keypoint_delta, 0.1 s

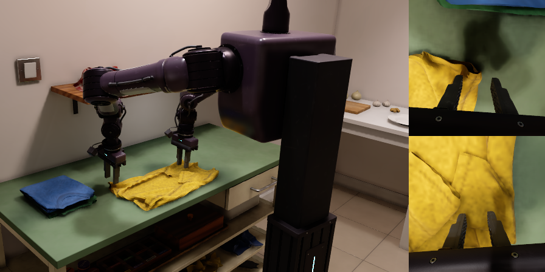R -62 676 1580, -6 100 -2, -73 -3 68, 31. L -319 668 1403, -6 99 13, -73 -14 67, 42. Base. Camera 1492, 1 33 94, 100 -4 0

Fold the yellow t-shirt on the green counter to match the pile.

R499508500500500500500500500 L499510500500500501500500501 B500500500
